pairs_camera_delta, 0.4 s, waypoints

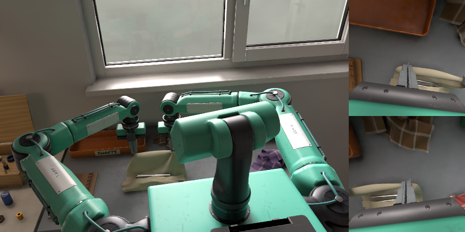R -5 133 1204, 4 85 52, 100 -7 3, 2. L -167 142 1206, 4 85 53, 100 -7 3, 2. Base. Camera 829, -4 -85 -52

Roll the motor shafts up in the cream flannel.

R: position x=+1 y=-6 z=-25 rotation rx=-0.1 ry=+0.0 rz=-0.1 grip=-1 | L: position x=+0 y=-6 z=-24 rotation rx=-0.1 ry=-0.1 rz=+0.1 grip=-2
